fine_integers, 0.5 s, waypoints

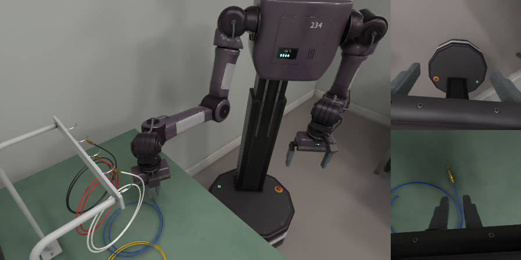R 462 -464 53, 0 0 -100, -41 91 0, 22. L 357 47 119, 0 0 -100, 0 -100 0, 110. Camera 1001 -313 741, -79 -3 -61, -5 100 2
46221,-46406,5314,-6541,30692,-41,2157,35664,4718,11937,31394,-34,37,11000

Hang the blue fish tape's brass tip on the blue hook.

44135,-47839,2010,-10271,31002,-720,1457,35667,4723,11939,31394,-34,38,11000
